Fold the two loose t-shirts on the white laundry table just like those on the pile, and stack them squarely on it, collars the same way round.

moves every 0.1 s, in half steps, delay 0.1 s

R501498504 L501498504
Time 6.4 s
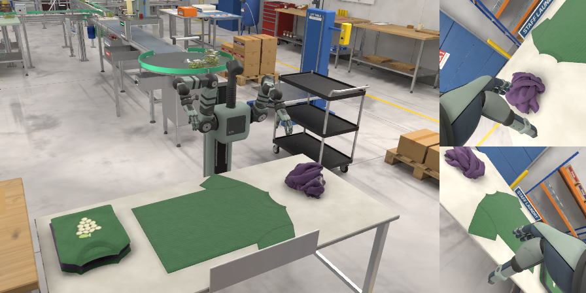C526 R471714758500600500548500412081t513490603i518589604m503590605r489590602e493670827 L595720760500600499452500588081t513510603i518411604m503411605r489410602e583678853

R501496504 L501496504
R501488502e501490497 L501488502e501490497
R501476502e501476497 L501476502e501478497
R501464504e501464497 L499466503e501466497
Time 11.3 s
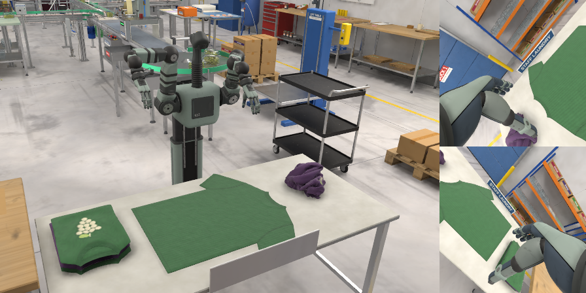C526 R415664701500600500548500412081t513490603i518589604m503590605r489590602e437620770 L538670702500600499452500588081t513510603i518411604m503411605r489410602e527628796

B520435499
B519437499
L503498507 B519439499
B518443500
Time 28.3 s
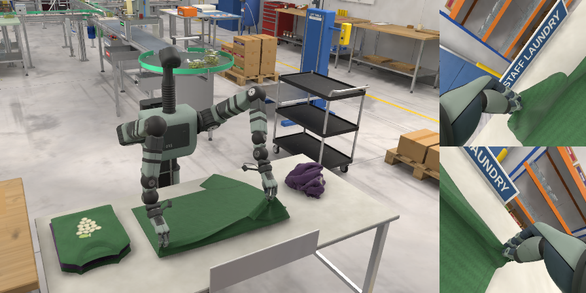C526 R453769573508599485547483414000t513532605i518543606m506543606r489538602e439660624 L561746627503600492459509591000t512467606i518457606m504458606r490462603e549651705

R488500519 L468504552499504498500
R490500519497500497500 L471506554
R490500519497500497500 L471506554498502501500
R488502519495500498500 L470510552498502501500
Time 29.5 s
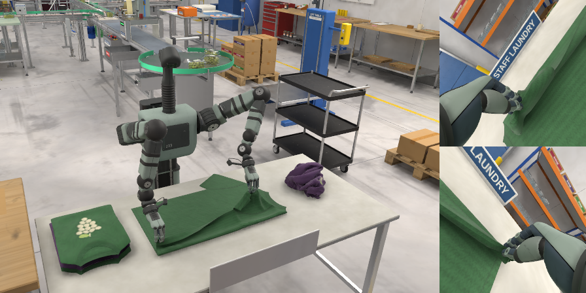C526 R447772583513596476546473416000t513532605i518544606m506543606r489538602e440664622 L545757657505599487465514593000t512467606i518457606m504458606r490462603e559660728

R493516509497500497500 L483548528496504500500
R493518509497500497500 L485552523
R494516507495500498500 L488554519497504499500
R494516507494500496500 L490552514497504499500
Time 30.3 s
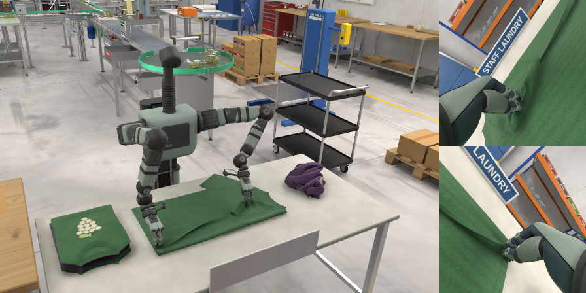C526 R446778586516594470545466417000t513532605i518544606m506543606r489538602e440673618 L541777665505599484468517593000t512467606i518457606m504458606r490462603e566688739

hold
hold
hold
hold
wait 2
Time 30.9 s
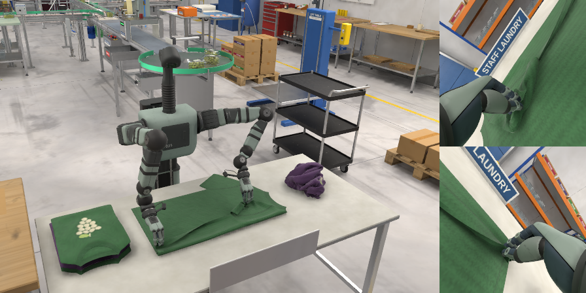C526 R446778585516594470545466417000t513532605i518544606m506543606r489538602e440673618 L541777665505598483468517593000t512467606i518457606m504458606r490462603e566688739

R496500501505500502500t503529485i498483492m498492495r500502501 L496500501504500500500t505469484i497517492m500508495r500497500
R494502502513500506500t501512494i499498498m498503498r499510501 L494502502510500503500t502488494i499502498m499496499r499489501e502480478
R494502502515500507500t500490499i500516501m498513500r498524502 L495504504512500504500t501512499i499486500m499485500r499479501
R497502503516500509500t500481500i500516500m499517501r500521500 L497502503512500504500t501518499i500481500m500482500r500474501
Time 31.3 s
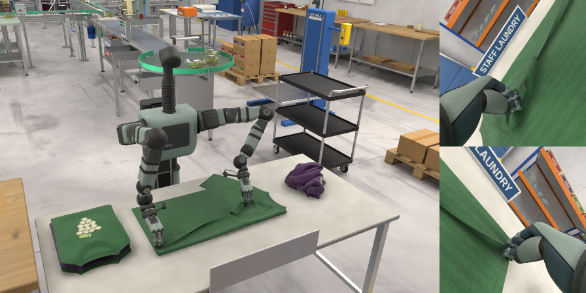C526 R445779586513596476546472416000t513532604i518545606m504546605r489543603e440672618 L540778666504599488468513594000t511466605i519455606m503455605r489456603e566687737

R497502503516500509500t500478500i500520499m499515500 L497502503511500502500t501524499i499482499m500485499r500482500
R495500504516500509500t500487500i500512499m500512500r502507498 L497502503511500502500t500514499i499487499m500489499r501491498
R495500504515500507500i500506499m500506499r501505499 L497502503512500504500t500506500i499495500m500494500
R496502506515500507500i500501500m500503500 L498502505510500505500i500498500
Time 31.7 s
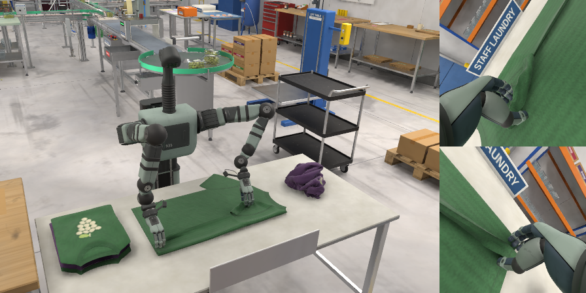C526 R445779587507599487547485413038t513513604i518565605m503563605r490562602e440668620 L540779666501600496468504595037t512486604i517436605m503437605r489435603e566681730

R495502508514500508500t500501500 L495502508510500503500
R492500512514500508500 L491500516511500502500t500499500
R488500519515500507500 L486500525514500503500
R484500525518500508500 L482500532517500506500
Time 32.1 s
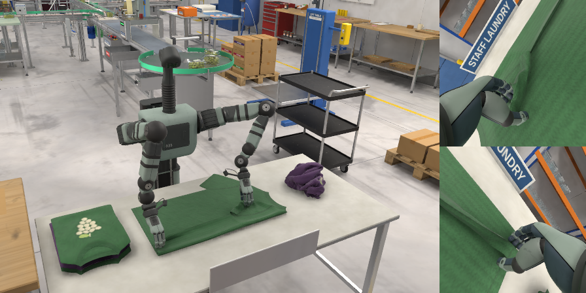C526 R444780589501600497548497412038t513514604i518565605m503565605r490565602e440665621 L539779669499600504468496595039t513487604i518435605m503435605r490435602e565676725

R481500529516500509500 L481500535515500505500
R482500530514500510500 L481498535514500503500
R482500532511500507500 L482500537512502504500
R483498530508500504500 L481498535510504505500
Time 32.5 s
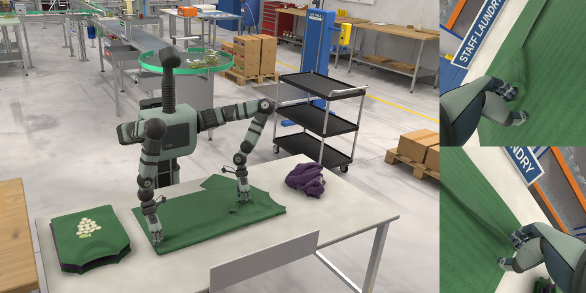C526 R440780595495599509548510413038t513514604i518565605m503565605r490565602e439662622 L535779676495599515469485594039t513486604i518435605m503435605r490435602e564672722

R483498530508500504500 L479498536510504503500
R483498530508500504500 L481496535510504503500
R483490528505500502500 L488490530512508504500
R484480525503500501500 L494482524516512503500m500501499
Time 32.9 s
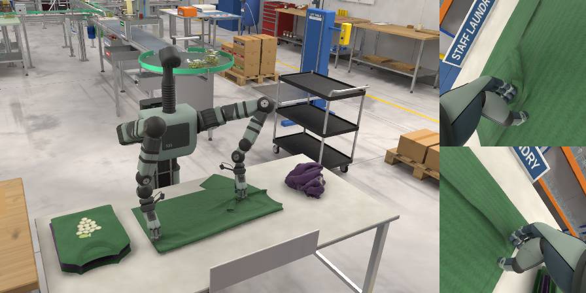C526 R437780601492599514547516413038t513514604i518565605m503565605r490565602e439661623 L532779683493597522472477593039t513486604i518435605m503435605r490435602e563670723

R488472519503500501500 L500472517516512503500
R492466512 L503466514512512504500m500501500e481456507
R495462508 L506464511510510503500e486468526
R495460508 L507464508510510503500e494486541
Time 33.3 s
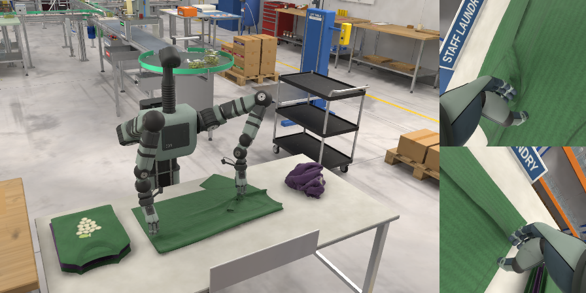C526 R435774605491598515547518414038t513514604i518565605m503565605r490565602e438655625 L532773687493594532481467593038t513486604i518435605m503436605r490435602e560662722

R496468506 L508470504507508502500m500499500e501502542
R498476501 L505478502504506500500e504510535
R498488501 L503488501e502508516
hold
